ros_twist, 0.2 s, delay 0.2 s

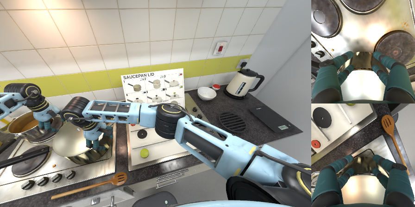R 415 160 140, -3 -4 -100, -84 55 0, 44, tips 19 -30 131, 19 30 131, -19 31 132, -19 -30 132. L 562 386 149, -1 1 -100, 84 -54 -2, 44, tips 19 30 131, 19 -30 131, -19 -30 131, -19 30 131. Base. Camera 133 -19 618, 68 -19 -71, -26 -97 0

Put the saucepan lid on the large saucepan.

right_twist: {linear: {x: -0.018, y: -0.026, z: 0.000}, angular: {x: 0.00, y: 0.00, z: 0.00}}
right_gripper: {position: 0.044}
right_thumb: {thumb_x: 0.000, thumb_y: 0.000, thumb_z: 0.000}
right_index: {index_x: 0.000, index_y: 0.000, index_z: 0.000}
right_middle: {middle_x: 0.000, middle_y: 0.000, middle_z: 0.000}
right_ring: {ring_x: 0.000, ring_y: 0.001, ring_z: -0.006}
left_twist: {linear: {x: 0.015, y: 0.028, z: 0.001}, angular: {x: 0.00, y: 0.00, z: 0.00}}
left_gripper: {position: 0.044}
left_thumb: {thumb_x: 0.000, thumb_y: 0.000, thumb_z: 0.000}
left_index: {index_x: 0.000, index_y: 0.000, index_z: 0.000}
left_middle: {middle_x: 0.000, middle_y: 0.000, middle_z: 0.000}
left_ring: {ring_x: 0.000, ring_y: 0.000, ring_z: 0.000}
cmd_vel: {linear: {x: 0.000, y: 0.000}, angular: {z: 0.00}}
